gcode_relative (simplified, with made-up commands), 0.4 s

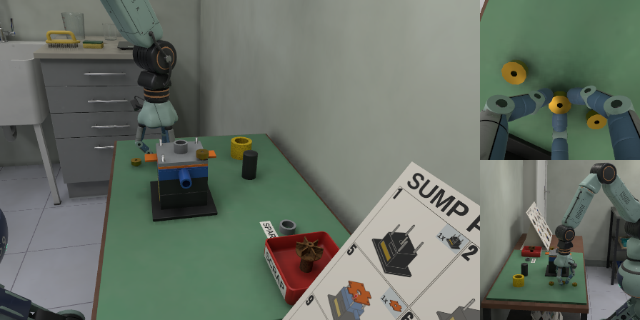R 363 215 35, 0 0 -100, 99 10 0, 20, tips 0 -17 146, 15 9 146, -16 9 146. Base. Camera 331 -611 435, 26 86 -45, 96 -26 6

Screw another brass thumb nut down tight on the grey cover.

G91 G1 X-0.9 Y-24.2 Z46.5 A0.1 B-0.1 C32.0 S5.1
